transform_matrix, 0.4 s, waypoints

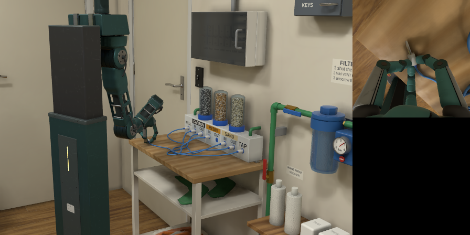R 444 137 13, 14 8 -99, -1 -100 -8, 6, tips 0 -7 146, 17 10 152, -7 4 147. Base. Camera -1212 -1376 662, 76 61 -23, 62 -78 0
matrix: 0.990 -0.013 0.141 0.444 -0.024 -0.997 0.076 0.137 0.140 -0.078 -0.987 0.013; gripper: 0.006; thumb: 0.000 -0.007 0.146; index: 0.017 0.010 0.152; middle: -0.007 0.004 0.147
base: 0.000 0.000 0.000

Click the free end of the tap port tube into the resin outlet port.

matrix: 0.975 -0.175 0.137 0.462 -0.185 -0.981 0.060 0.114 0.124 -0.084 -0.989 0.083; gripper: 0.030; thumb: 0.000 0.012 0.133; index: -0.024 -0.014 0.117; middle: 0.021 -0.012 0.122
